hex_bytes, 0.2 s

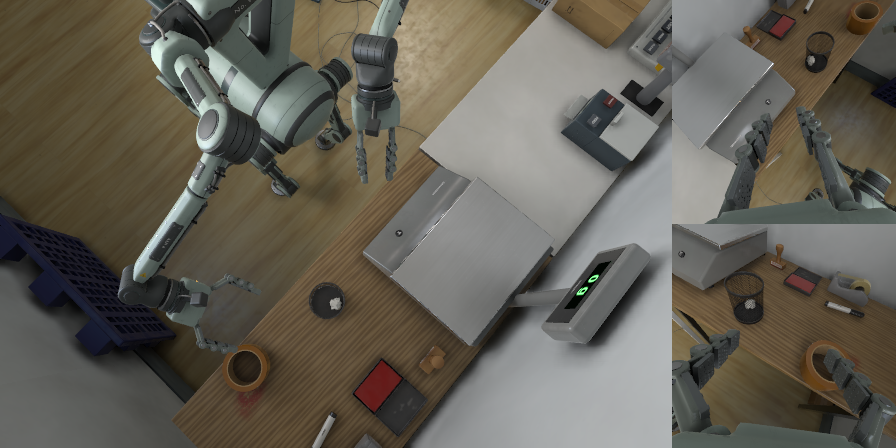R -192 959 -6, 76 59 -27, -35 2 -94, 116. L 83 845 292, 8 80 -60, -99 0 -12, 38. Camera 1082, 0 98 21, 100 0 0

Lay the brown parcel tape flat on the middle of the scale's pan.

7869D46A27A27108490006786FA6CE8297F07C2AB4
